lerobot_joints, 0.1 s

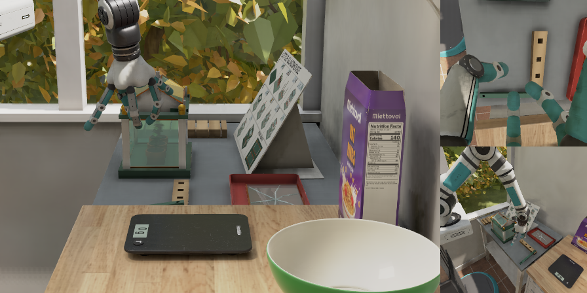R joints 24 38 117 30 29 -3, 503 -131 191, 10 22 -97, 68 -73 -10, 32, tips 0 -24 146, 113 -37 129, 14 20 147, -14 19 146, -109 -35 133. Torso joints 912. Base. Camera 809 -1714 594, -7 96 -28, 100 8 1
{"j1.pos": 24.1, "j2.pos": 37.9, "j3.pos": 116.6, "j4.pos": 30.2, "j5.pos": 28.8, "j6.pos": -3.3, "grip.pos": 20, "thumb_x.pos": 0.0, "thumb_y.pos": -24.1, "thumb_z.pos": 146.1, "index_x.pos": 112.7, "index_y.pos": -36.6, "index_z.pos": 129.1, "middle_x.pos": 14.0, "middle_y.pos": 19.9, "middle_z.pos": 146.9, "ring_x.pos": -13.8, "ring_y.pos": 19.0, "ring_z.pos": 146.3, "little_x.pos": -109.2, "little_y.pos": -35.4, "little_z.pos": 132.6, "t1.pos": 912.4, "forward.pos": 0.0, "left.pos": 0.0, "turn_left.pos": 0.0}

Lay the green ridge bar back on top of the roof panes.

{"j1.pos": 25.5, "j2.pos": 42.0, "j3.pos": 113.1, "j4.pos": 28.5, "j5.pos": 25.5, "j6.pos": 4.9, "grip.pos": 20, "thumb_x.pos": 0.0, "thumb_y.pos": -24.1, "thumb_z.pos": 145.8, "index_x.pos": 113.4, "index_y.pos": -37.1, "index_z.pos": 128.5, "middle_x.pos": 13.9, "middle_y.pos": 19.8, "middle_z.pos": 146.9, "ring_x.pos": -13.6, "ring_y.pos": 19.2, "ring_z.pos": 146.0, "little_x.pos": -112.7, "little_y.pos": -36.6, "little_z.pos": 128.9, "t1.pos": 912.4, "forward.pos": 0.0, "left.pos": 0.0, "turn_left.pos": 0.0}
